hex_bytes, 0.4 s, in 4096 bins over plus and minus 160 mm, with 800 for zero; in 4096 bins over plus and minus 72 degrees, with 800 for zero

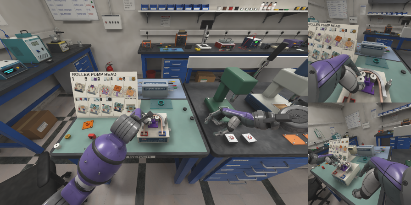R 238 360 251, -68 71 -19, -27 0 96, 26, tips 15 18 124, 15 75 125, 6 44 74, -10 40 66. L -30 422 341, 51 81 29, 49 1 -87, 8, tips 15 -31 124, 15 -63 125, 7 -45 63, -10 -43 56. Base. Head 0 41. Camera 545, 0 66 75, 100 0 0

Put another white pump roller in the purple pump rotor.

800800800800800800BAC8008008008008008008008008008008008007BA7FC860800800800FFF800800800800800800800800800800800800800800800800800
